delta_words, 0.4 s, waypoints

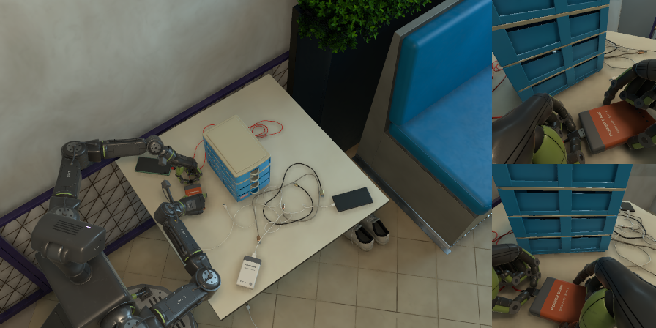R -245 1792 896, -10 83 55, 98 -1 19, 40, tips 11 10 124, 15 84 125, 6 45 63, -10 43 56, -22 42 51. L -262 1807 970, 13 86 -49, -97 0 -26, 4, tips 17 -33 107, 18 -58 109, 7 -45 63, -10 -43 56, -22 -42 51. Base. Camera 1812, -2 86 50, 100 2 0

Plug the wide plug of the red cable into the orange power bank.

R left 2 down 5 away 6 tipaway 0 close 15t501537492i504463491m500499501r500500500l501500500 L right 2 down 4 near 11 ccw 1 close 3t504480487i505520487m500501501r500501500l500500500 B500500500
